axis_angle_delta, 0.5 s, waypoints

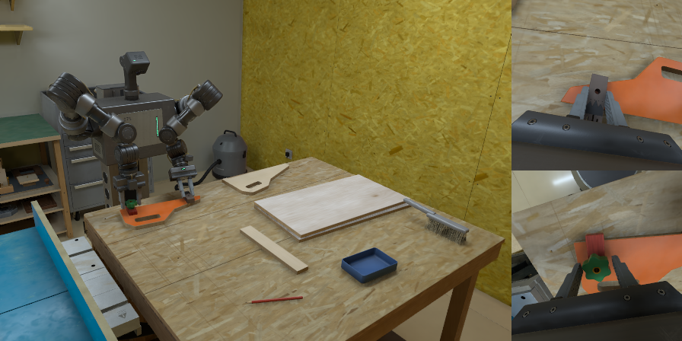R 444 -201 54, 0 0 -100, 5 100 0, 54. L 472 37 42, 64 -13 -76, -20 -98 0, 30. Base. Camera 1880 -760 808, -71 59 -38, 63 78 4

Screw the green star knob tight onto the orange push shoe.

right position: 0.1 0.0 -0.1; rotation: -0.54 0.58 -0.61 0.1; gripper: 3.6
left position: 0.0 0.0 -0.6; rotation: 0.32 0.95 0.04 0.4; gripper: 0.0
base: 0.0 0.0 0.0
